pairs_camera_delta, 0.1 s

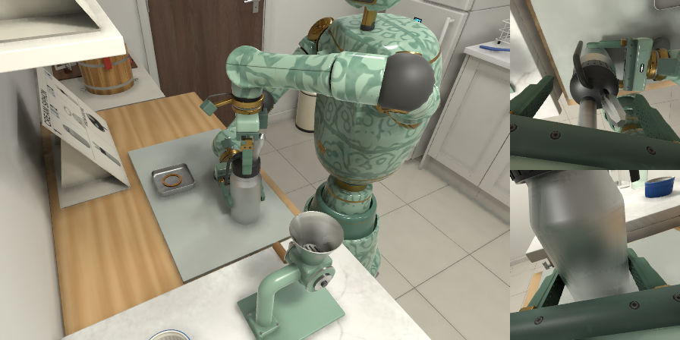R -24 76 890, 30 74 -61, -95 18 -26, 78. L -21 -39 801, -3 78 63, -4 -63 77, 110. Base. Camera 694, 3 -78 -63

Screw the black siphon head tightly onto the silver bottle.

R: position x=+0 y=+0 z=+0 rotation rx=-0.1 ry=+0.1 rz=+0.0 grip=-10 | L: position x=+0 y=-13 z=-11 rotation rx=+0.2 ry=-5.8 rz=-4.8 | base forward=+0 left=+0 turn_left=+0.0
